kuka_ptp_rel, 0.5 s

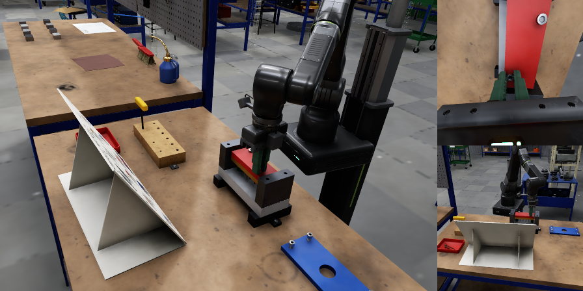R joints -43 37 77 0 66 117, 487 313 137, 0 0 -100, -96 -29 0, 12. Torso joints 457. Base. Camera 881 934 624, -35 -79 -51, -93 37 6

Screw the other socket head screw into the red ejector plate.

PTP_REL {A1 -0.10, A2 -0.15, A3 0.35, A4 -0.24, A5 -0.49, A6 46.08}
GRIP(27.1)
